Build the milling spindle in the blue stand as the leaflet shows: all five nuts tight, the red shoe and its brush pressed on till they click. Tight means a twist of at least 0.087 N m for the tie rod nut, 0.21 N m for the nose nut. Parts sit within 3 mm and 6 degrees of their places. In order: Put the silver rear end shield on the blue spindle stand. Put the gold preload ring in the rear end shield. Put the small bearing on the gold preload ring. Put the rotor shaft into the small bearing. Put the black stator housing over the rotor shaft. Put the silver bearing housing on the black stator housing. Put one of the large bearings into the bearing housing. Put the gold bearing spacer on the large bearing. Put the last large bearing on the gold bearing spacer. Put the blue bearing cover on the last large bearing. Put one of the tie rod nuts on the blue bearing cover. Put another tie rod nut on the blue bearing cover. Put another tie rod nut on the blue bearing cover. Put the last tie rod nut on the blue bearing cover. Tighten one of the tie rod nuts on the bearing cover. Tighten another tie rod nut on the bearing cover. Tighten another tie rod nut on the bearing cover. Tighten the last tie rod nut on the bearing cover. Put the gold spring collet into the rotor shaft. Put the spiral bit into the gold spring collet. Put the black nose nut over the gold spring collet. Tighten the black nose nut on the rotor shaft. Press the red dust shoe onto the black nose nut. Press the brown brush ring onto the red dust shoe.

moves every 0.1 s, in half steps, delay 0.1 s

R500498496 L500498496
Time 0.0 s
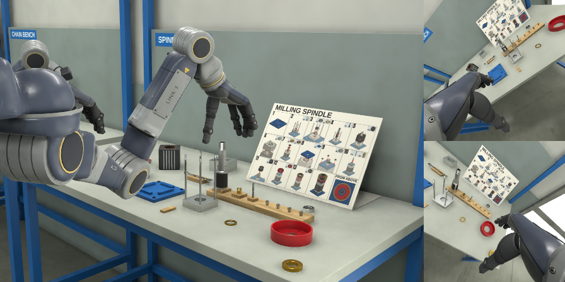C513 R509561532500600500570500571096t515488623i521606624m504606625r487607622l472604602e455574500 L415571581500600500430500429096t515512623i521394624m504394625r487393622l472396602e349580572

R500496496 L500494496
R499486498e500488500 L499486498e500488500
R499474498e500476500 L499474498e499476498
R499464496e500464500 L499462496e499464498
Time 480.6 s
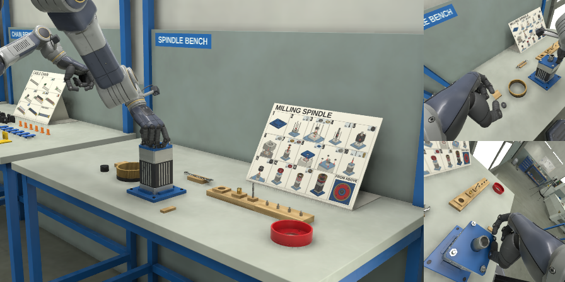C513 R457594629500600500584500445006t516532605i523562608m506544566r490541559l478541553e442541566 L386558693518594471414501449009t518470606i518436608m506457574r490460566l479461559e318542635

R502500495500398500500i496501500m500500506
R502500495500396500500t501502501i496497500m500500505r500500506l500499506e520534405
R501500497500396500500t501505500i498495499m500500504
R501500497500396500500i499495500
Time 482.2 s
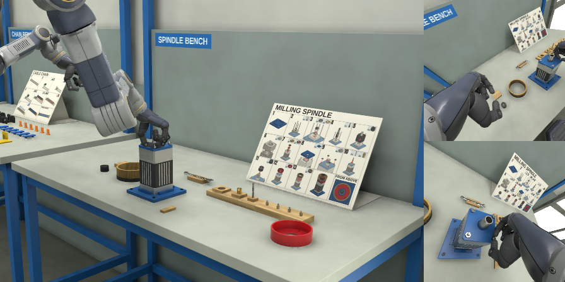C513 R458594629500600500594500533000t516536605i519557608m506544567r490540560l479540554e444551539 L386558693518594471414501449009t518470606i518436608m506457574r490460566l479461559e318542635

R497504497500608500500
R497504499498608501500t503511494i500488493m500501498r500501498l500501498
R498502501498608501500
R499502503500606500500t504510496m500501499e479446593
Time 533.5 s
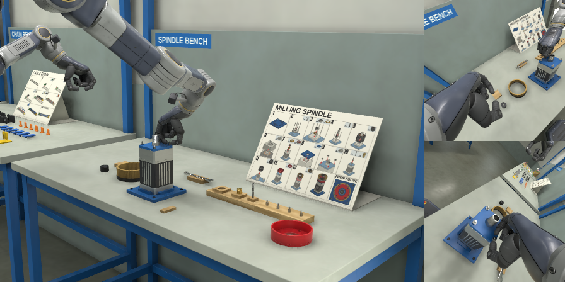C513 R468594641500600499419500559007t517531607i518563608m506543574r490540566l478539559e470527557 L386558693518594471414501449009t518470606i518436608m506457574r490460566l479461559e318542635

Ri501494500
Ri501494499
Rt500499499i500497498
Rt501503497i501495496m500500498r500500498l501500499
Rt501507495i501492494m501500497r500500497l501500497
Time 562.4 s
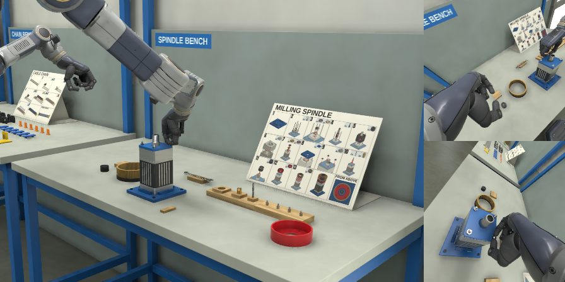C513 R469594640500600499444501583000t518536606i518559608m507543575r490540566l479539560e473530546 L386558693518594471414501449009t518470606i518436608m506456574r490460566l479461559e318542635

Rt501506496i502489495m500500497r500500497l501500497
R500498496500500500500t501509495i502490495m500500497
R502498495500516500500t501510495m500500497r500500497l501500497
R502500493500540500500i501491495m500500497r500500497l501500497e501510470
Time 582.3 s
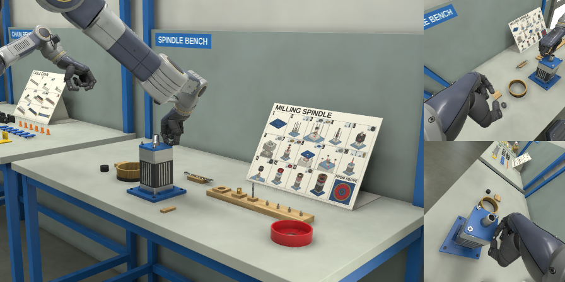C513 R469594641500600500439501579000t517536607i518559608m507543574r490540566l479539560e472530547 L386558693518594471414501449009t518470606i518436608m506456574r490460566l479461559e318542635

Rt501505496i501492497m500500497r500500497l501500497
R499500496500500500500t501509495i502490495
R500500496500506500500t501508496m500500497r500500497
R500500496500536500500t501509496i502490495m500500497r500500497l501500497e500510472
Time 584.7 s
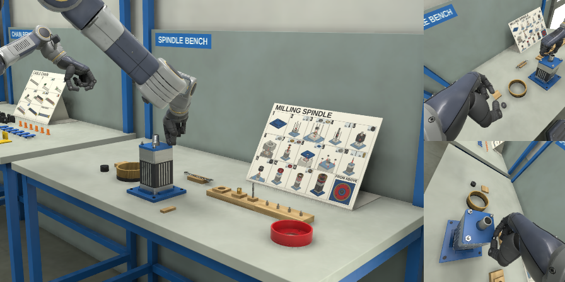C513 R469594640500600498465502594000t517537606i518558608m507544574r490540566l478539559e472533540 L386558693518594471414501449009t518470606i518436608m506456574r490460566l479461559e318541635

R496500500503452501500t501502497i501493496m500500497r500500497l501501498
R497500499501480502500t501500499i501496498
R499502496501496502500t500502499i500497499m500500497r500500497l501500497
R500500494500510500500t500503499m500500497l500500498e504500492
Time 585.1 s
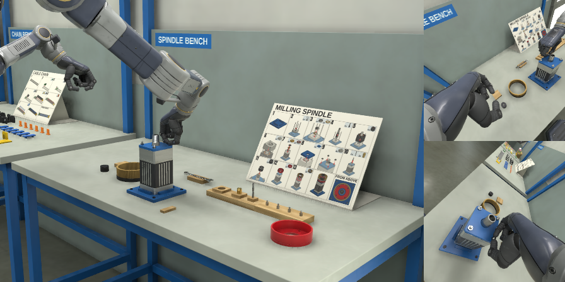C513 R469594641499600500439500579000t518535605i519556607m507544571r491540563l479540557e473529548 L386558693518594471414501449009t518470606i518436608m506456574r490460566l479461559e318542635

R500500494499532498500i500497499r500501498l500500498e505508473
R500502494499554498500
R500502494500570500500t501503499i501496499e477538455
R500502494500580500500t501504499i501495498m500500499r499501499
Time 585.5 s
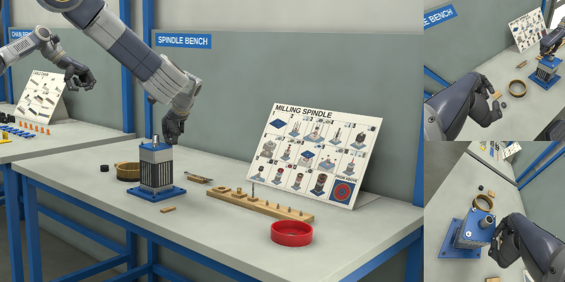C513 R469594640500600499470501595000t517536605i519557607m507544569r491541562l479540555e472533540 L386558693518594471414501449009t518470606i518436608m506456574r490460566l479461559e318542635

R499502492500584500500m500500498r499501498l500501499
R498502494500584500500t501505498i501494497
R498502494500586500500i501493497m500500498r500500498l500501498
R496502495500588500500
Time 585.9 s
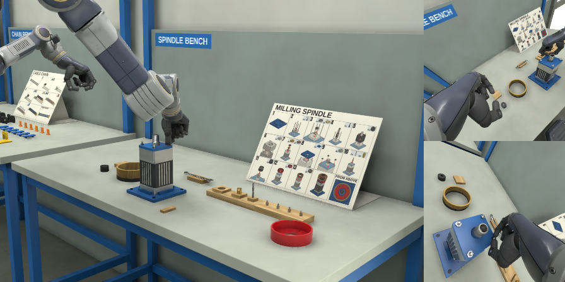C513 R469594640499600499532501595000t517536605i519557608m507544567r490542560l478541554e462542536 L386558693518594471414501449009t518470606i518436608m506456574r490460566l479461559e318542635

R499502496501568497500t500502499i500497499l501500500
R499502496501536497500t500499500i500501500m500500501r500500501l500500501
R499500496500510500500t500498500i500502500
R499498496500496500500t501496502i500504500
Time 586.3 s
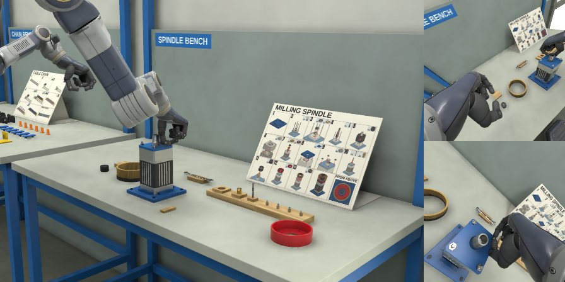C513 R469594640499600500560501580000t517536605i518558608m507544567r490541560l478541554e456545539 L386558693518594471414501449009t518470606i518436608m506456574r490460566l479461559e318542635

R501496497500476500500t500497500
R499496498500454500500t500498500i500503500m500500501r500500501l501499501
R501496497500436500500m500500504r500500502l501499503e541476485
R502498499502424499500t500499501i499502500m500500505r500498503l501498503
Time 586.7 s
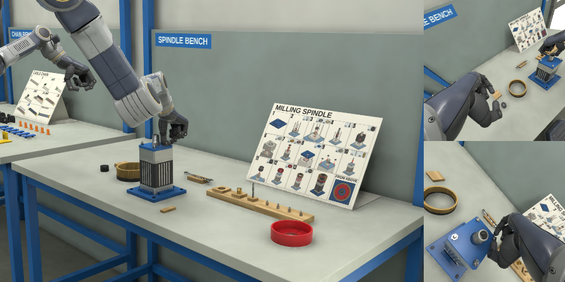C513 R468594640500600499532501595005t517533605i518562608m507544569r490541561l479540556e461543536 L386558693518594471414501449009t518470606i518436608m506456574r490460566l479461559e318542635

R502498499503418501500m499500505r500498503
R502498499501416502500r500499503l500500502
R502498499501418502500t500499500l500500502
R498498501501416502500m500500501
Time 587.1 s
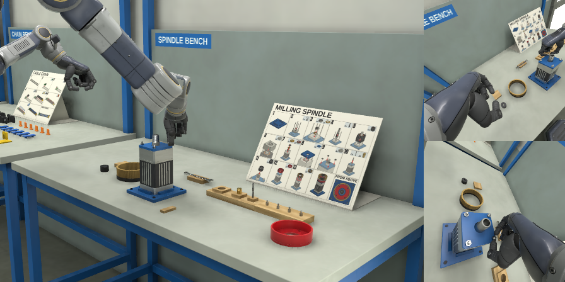C513 R469594640500600499472501596007t517532606i518563608m506543573r490540565l479539559e471534540 L387558693518594471414501449009t518470606i518436608m506456574r490460566l479461559e318542635

R498496501501420502500r500500501
R496494500503450501500
R497496499503482501500
hold
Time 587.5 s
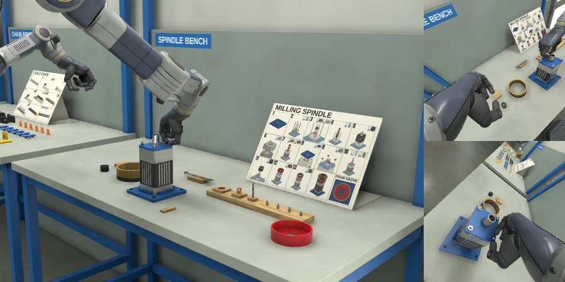C513 R469594641500600500438500578007t517531606i518563608m506543574r490540566l479539559e473529547 L386559693518594471414501449009t518470606i518436608m506456574r490460566l479461559e318542635

hold
hold
hold
R499502498t500505500i500495500
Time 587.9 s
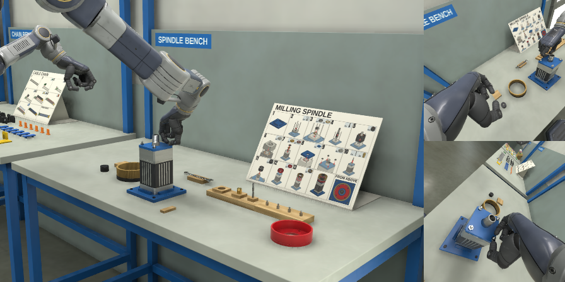C513 R469594640499600500438500578007t517531606i518563608m506543574r490540566l479539559e473529548 L386558693518594471414501449009t518470606i518436608m506456574r490460566l479461559e318542635

R499504496
Ri500495500
Ri500495500
Rt500496500i500495500
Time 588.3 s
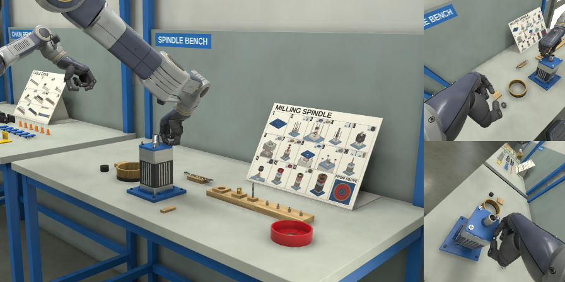C513 R469594641499600500438500578000t517536606i518558608m506543574r490540566l479539559e473529548 L386558693518594471414501449009t518470606i518436608m506456574r490460566l479461559e318542635

Rt501498499i501498499
Rt501503497i501495496m500500498r500501498l500501498
Rt501509496i502492495m500500497r500500497l501500497
R500500496t501508496i502492495m500500497r500500497l501501497
R502500495499518498500t501509496i502491495m500500497r500500497l501501497
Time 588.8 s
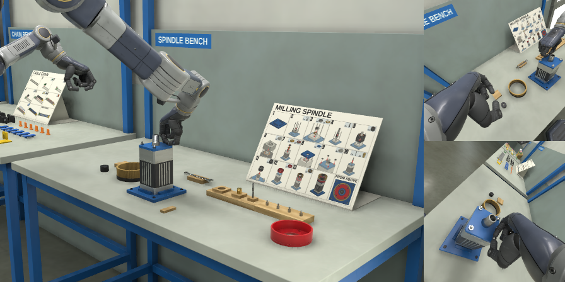C513 R469594641499600500438500578000t517535605i519557607m506543572r490540564l479539557e473529548 L386558693518594471414501449009t518470606i518436608m506456574r490460566l479461559e318542635

R502502495499554498500i501490495m500500497r500500497
R502500493500576500500m500500497r500500497l500500498e495524446
R502500493500580500500m500500497r500500497l500500498
R500502494500580500500m500500497l500500498
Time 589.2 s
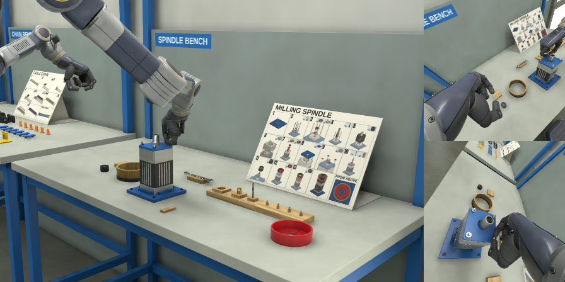C513 R469594640500600499474501597000t517536605i518557608m506543568r490540560l479540554e471534539 L386558693518594471414501449009t518470606i518436608m506456574r490460566l479461559e318542635

R500502494500580500500m500500497r500501497l500501498
R500500494500582500500
R498500494500586500500t502508496m500501498l500501498
R498500494501578497500t501505498i501493497l500500499
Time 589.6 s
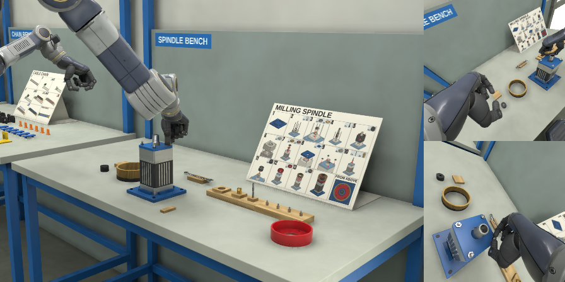C513 R469594640499600499534501594000t517536605i518557608m506544565r490541557l478541552e461542537 L386558693518594471414501449009t518470606i518436608m506456574r490460566l479461559e318542635

R498500494501548497500t500501499i500498499m500500501r500500501l500500501
R499500496500520500500t500499500i500501500
R500498496500502500500t500497501i500503500
R500496496500488500500t500496501i500504500
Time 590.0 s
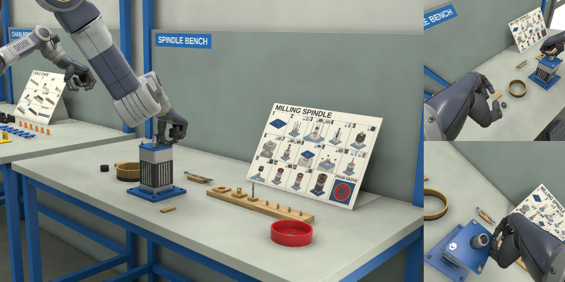C513 R469594640500600500560501580000t517536605i518557608m506544565r490541558l478541553e458544539 L386558693518594471414501449009t518470606i518436608m506456574r490460566l479461559e318542635

R499496498500466500500t500497500
R500496500500444500500i499503500m500500501r500500501l500499501e537478484
R499498498501426502500t500499500m500500504r500500502l501498503
R501500497501418502500t500504501i500495500m500500509r500499508l501498507
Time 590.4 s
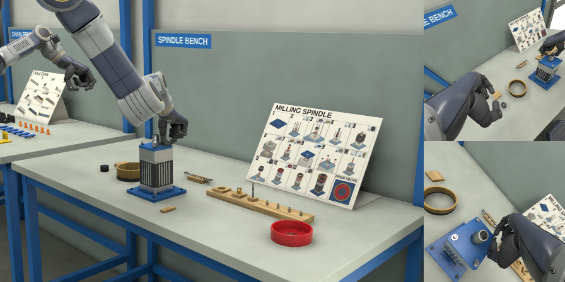C513 R469594640500600499533501595006t517532605i518562608m506544566r490541559l478541553e464540536 L386558693518594471414501449009t518470606i518436608m506456574r490460566l479461559e318542635

R504498499501418502500i501495500
R502498499501420502500i501495500
R500498500501420502500t500502500i500500499
R499498498501418502500t500502500
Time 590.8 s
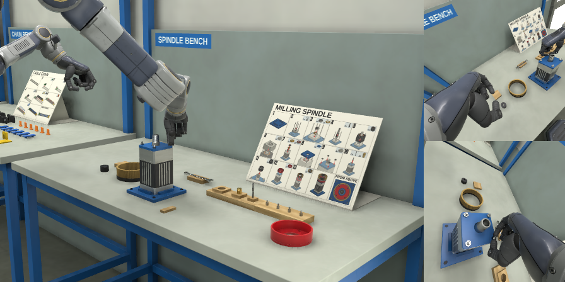C513 R469594640500600498472501596000t517536607i519558608m506544574r490540566l479539560e473531541 L386558693518594471414501449009t518470606i518436608m506456574r490460566l479461559e318542635

R497498499503436501500
R496500500503466501500t500499499i500497499
R497502497t501501498i501495498m500500498r500501498l500500498
R499500496500502500500m500500497r500500497
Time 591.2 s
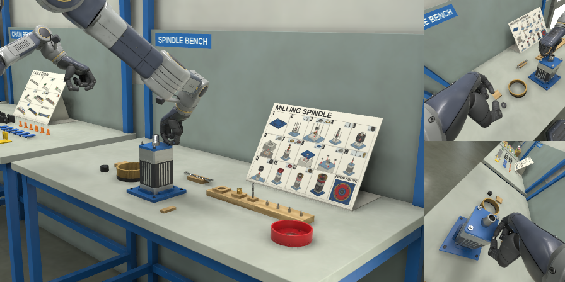C513 R469594641500600499439500579000t517536606i518558607m506544574r490540566l479539560e473529548 L386558693518594471414501449009t518470606i518436608m506456574r490460566l479461559e318542635

R500500496500522500500m500500497l500500497
R500502496500544500500t500503499m500500497r500500497e503512467
R500502494500560500500i500496499m500500497l500501498e488526457
R499502492500572500500t501504498i501495498m500500497l500501498e474538459
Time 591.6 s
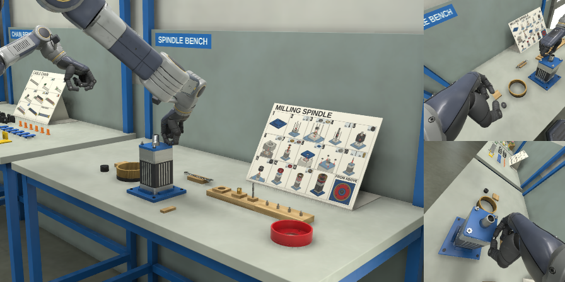C513 R469595641500600499458501591000t517536605i519557607m506544571r491540562l479539557e473532541 L386558693518594471414501449009t518470606i518436608m506456574r490460566l479461559e318542635

R500502494500578500500t501504498m500500497r499501498e466540466
R498502494499580498500t501505498i501494497l500501498
R498500494499584498500i501493497m500500498r500501498
R498500494500588500500t501506498i501492497r500501498l500501498
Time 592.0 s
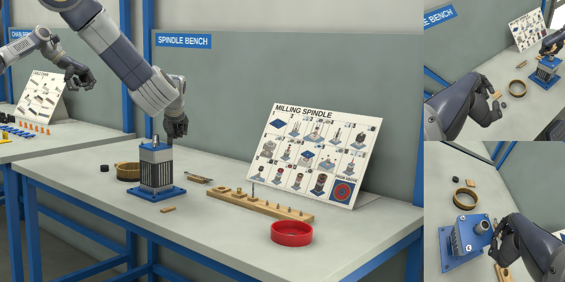C513 R469594640499600499507501600000t517536605i519557607m507544567r490541560l478540555e467538536 L386558693518594471414501449009t518470606i518436608m506456574r490460566l479461559e318542635

R498500494500584500500t501504498i501494497
R499500496499554498500t500501499i500499499r500500501l500500501
R499500496499522498500t500499500i500501500m500500501
R499498496499504498500t500498500i500503499
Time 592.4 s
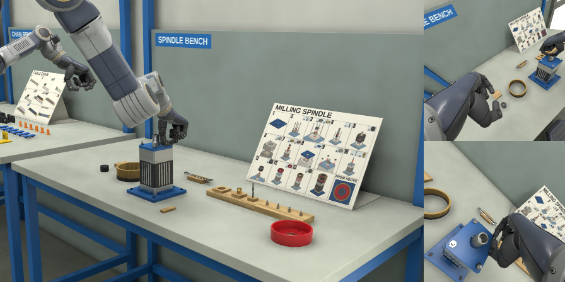C513 R469594640499600500559501581000t517536606i518557608m507544566r490541559l478541554e457545539 L386558693518594471414501449009t518470606i518436608m506456574r490460566l479461559e318542635

R500496496500490500500t500496500i500504500
R501496497500468500500t500497500e521490488
R501496497500446500500i499503500m500500502r500499501l500499501
R502498499500430500500t500499500m500500504r500499503l501499503
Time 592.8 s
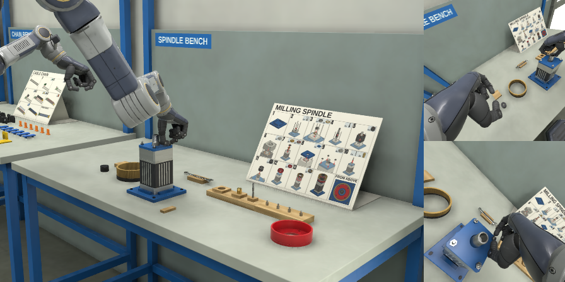C513 R469594640500600499546501589005t517533605i518561607m507544567r490541560l478541555e460543537 L386558693518594471414501449009t518470606i518436608m506456574r490460566l479461559e318542635

R502500499503420501500t500499501m500500505r500498503l501498503
R501500497501416502500m500500504r500499503l501499503
R501498497501416502500r500500502l500500502
R500496500501416502500m500500502
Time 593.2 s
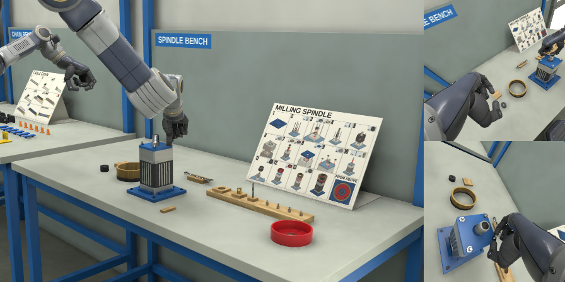C513 R469594640500600498488502599006t517532606i518563607m507544572r490539564l479539558e471535538 L386558693518594471414501449009t518470606i518436608m506456574r490460566l479461559e318542635

R498496501503416501500r500501502l500500501
R496496501503430501500
R496496501503464501500
hold
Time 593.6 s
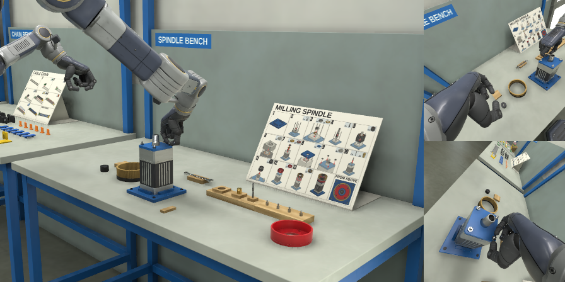C513 R469594641500600499439500579007t517532606i518563607m507543574r490540566l479539559e473529548 L386558693518594471414501449009t518470606i518436608m506456574r490460566l479461559e318542635

hold
R500500494500500500500
hold
hold
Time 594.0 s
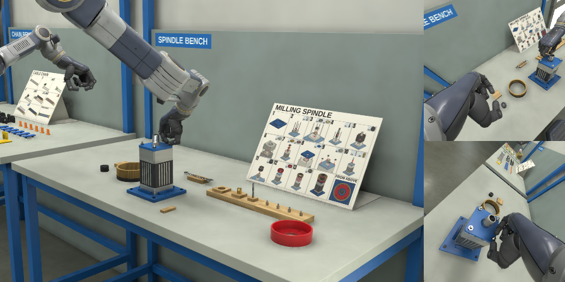C513 R469594640500600500438500578007t517532606i518563607m507543574r490541566l479539559e473529548 L386558693518594471414501449009t518470606i518436608m506456574r490460566l479461559e318542635

R499502498t501505500i501496501
R499504498
Ri500495500
Rt500497500i500495500
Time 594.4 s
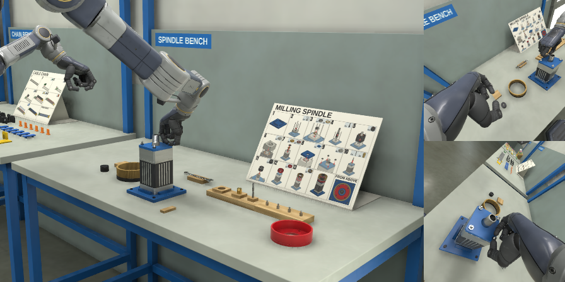C513 R469594641500600500438500578002t518535607i519559608m507544574r490541566l479539559e473529548 L386558693518594471414501449009t518470606i518436608m506456574r490460566l479461559e318542635

Ri500495500
Rt500500499i500498499
Rt500506497i501495497m500500498r500500498l500500498
Rt501510495i502492495m500500497r500500497l501500497
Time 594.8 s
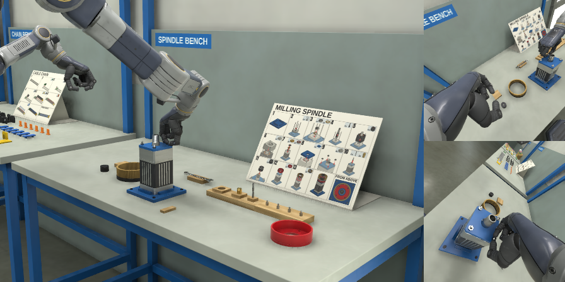C513 R469594641500600500438500578002t518534606i519556608m507544574r490541566l479539559e473529548 L386558693518594471414501449009t518470606i518436608m506456574r490460566l479461559e318542635

R502500493500506500500t501510495i502491495m500500497
R502502493497536499500t501511495i502489494m500500497r500500497l501501497e502508471
R502502493497568499500m500500497r500500497
R502502493500580500500m500500497l500500498
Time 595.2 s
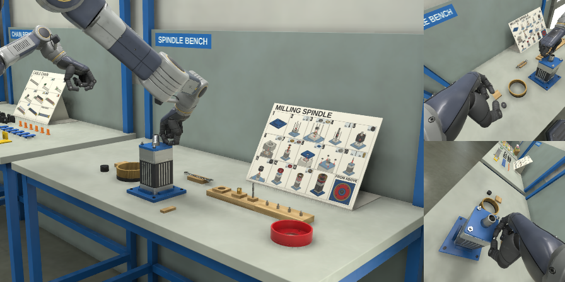C513 R469595641500600498453501588000t517536605i519556607m507544570r490540562l479540556e473531542 L386558693518594471414501449009t518470606i518436608m506456574r490460566l479461559e318542635

R501502491502580499500m500500497r500500497l500500498
R499502492500580500500t503510495m500500497l500500498
R500502494500580500500
R500502494500584500500m500500497r500501497l500501498
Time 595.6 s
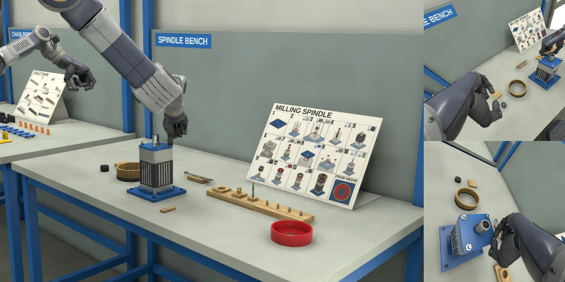C513 R469594640499600499511501599000t517536606i519557608m507544566r490540559l479540553e466539536 L386558693518594471414501449009t518470606i518436608m506456574r490460566l479461559e318542635

R498500494499586498500t502509495i502490494r500500498
R498500494501564497500t501504498i501495498m500500499r500500499l500500499e467518521
R498500494502532499500t499500500i500501500m500500502r500499502l500499501
R499498496t499498500i499502500r500500502
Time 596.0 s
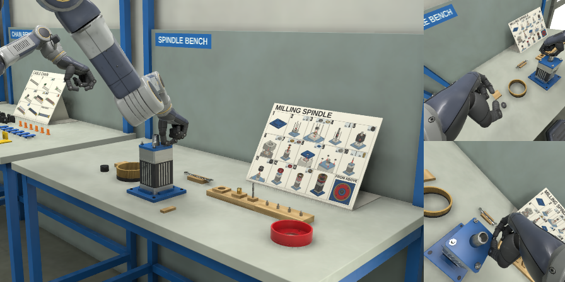C513 R469594640500600499556501583000t517536606i519557608m507544564r491541557l479541552e459543539 L386558693518594471414501449009t518470606i518436608m506456574r490460566l479461559e318542635

R499496496500498500500t500496501i500503500
R500494496500476500500t500495501i499503500
R501496497500454500500t501498500i500503500
R502498499500436500500i499503500m500500501r500500501l500500501
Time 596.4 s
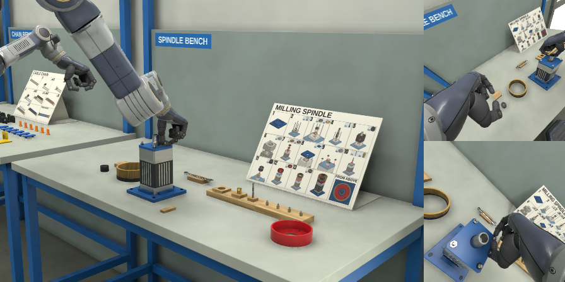C513 R469594639500600499550501587005t517532607i518560608m507544566r491540559l478540553e461543537 L386558693518594471414501449009t518470606i518436608m506456574r490460566l479461559e318542635

R500500500501422502500i500499500m500500507r500500504l500499504
R500498500501416502500t500505500i500495500m499500508r499500507l501499507
R502498499503418501500
R502498499503420501500i501495500
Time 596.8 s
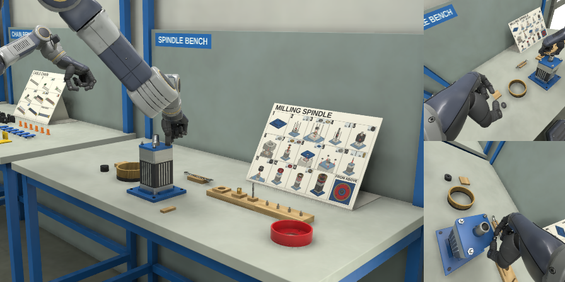C513 R469594640500600499494501600002t517535606i518559608m506543573r490540564l479538558e471534538 L386558693518594471414501449009t518470606i518436608m506456574r490460566l479461559e318542635

R499498498501420502500i500500499m500500501r500500501
R497498499501424502500
R497500499501450502500t501499499i501496498r500500499l500501499
R497502499503478501500t501500498i501494498m500500498r500500498l500501498
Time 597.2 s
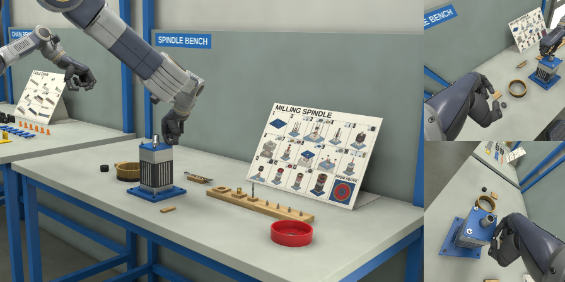C513 R469594640500600499446501584000t517537606i518559608m506543574r490540566l479539560e474529545 L386558693518594471414501449009t518470606i518436608m506456574r490460566l479461559e318542635

R499502496500496500500m500500497r500500497
R500502494500512500500t500503499m500500497r500500497l500500498e504498494
R502502493500534500500m500500497l500500498
R501502491500552500500t500504499r500501498
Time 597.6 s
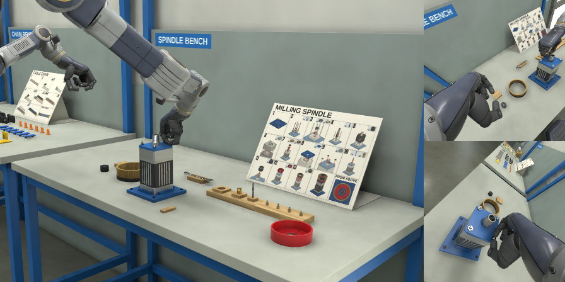C513 R469594641500600500441500581000t518535605i519557607m506543572r490540564l479539558e474528547 L386558693518594471414501449009t518470606i518436608m506456574r490460566l479461559e318542635

R499504492497568499500i501495498m500500498r500501498l500501498e479536456
R500504494497576499500t501504498m500500498r500501498e469544463
R500502494500580500500t501505498i501494497r500500498l501501498
R498502494502580499500i501493497m500501498r500500498
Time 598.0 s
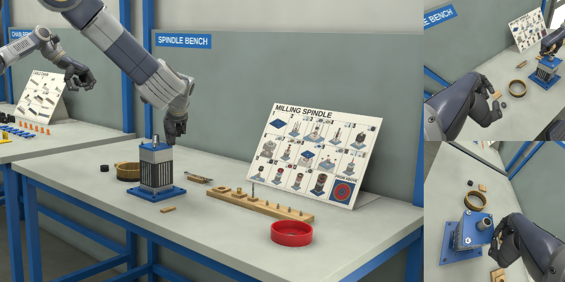C513 R469594640500600499491501600000t517536605i519557608m506544569r490541561l478540555e469537537 L386558693518594471414501449009t518470606i518436608m506456574r490460566l479461559e318542635

R498502494502584499500t501506498i501492497
R498502494500588500500t501506497i501492496m500500498l500500499
R498502494499574498500t501503498i501496498m500500499
R498502494501542497500t500500499i501500500m500499501r500500501l500500501
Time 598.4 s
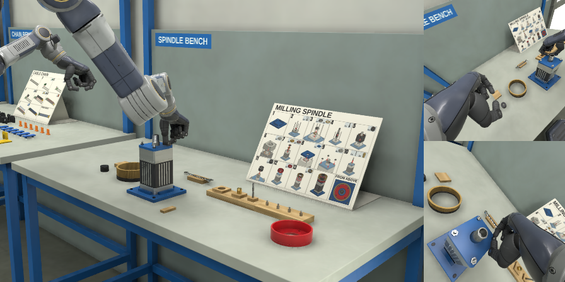C513 R469594640499600499550501586000t517536605i518557608m506544567r490541559l479541554e458544538 L386558693518594471414501449009t518470606i518436608m506456574r490460566l479461559e318542635

R499500496t500498500i500502500r500500501l500500501
R499496496500500500500t500497500i500503500m500500501
R500494496500482500500t500496501i499504500e518490496
R501496497500458500500i499504500m500500502r500500501l501500501
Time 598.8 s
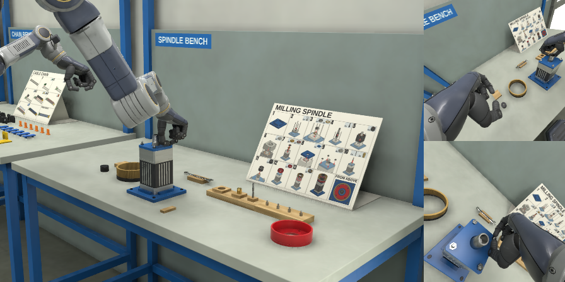C513 R469594640500600499558501582002t517534605i519559608m506544568r490541560l478541555e458544538 L386558693518594471414501449009t518470606i518436608m506456574r490460566l479461559e318542635

R502498499500438500500m500500504r500500502l501499502
R500498500501424502500m500500505r500499503l501498503
R502498499501418502500m500499503r500499503
R502498499503420501500t500499501m500500502r500499503l500500502
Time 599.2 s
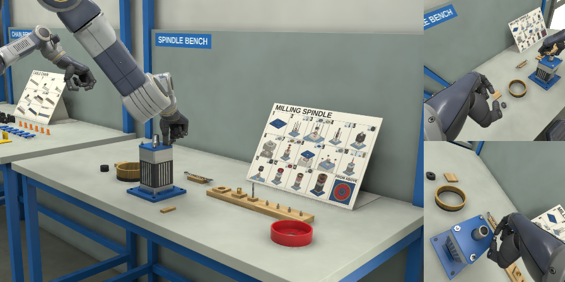C513 R469594640500600499513501599006t517532606i518563608m506543572r490541563l479539557e468538536 L386558693518594471414501449009t518470606i518436608m506456574r490460566l479461559e318542635

R502498499501422502500m500500502l500500502
R499498498501418502500r500500502
R498496501501416502500
R496496501503440501500
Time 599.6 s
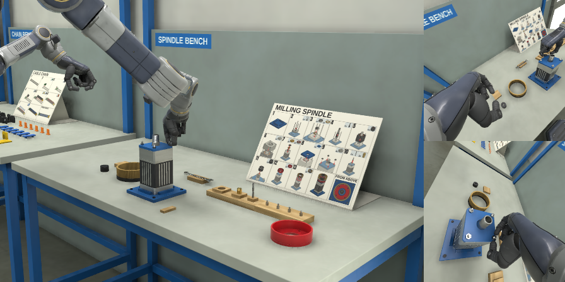C513 R469594640500600498454501589007t517531607i518563608m506543574r490540566l479539559e474530545 L386558693518594471414501449009t518470606i518436608m506456574r490460566l479461559e318542635

R496496500503474501500
hold
hold
R500498496
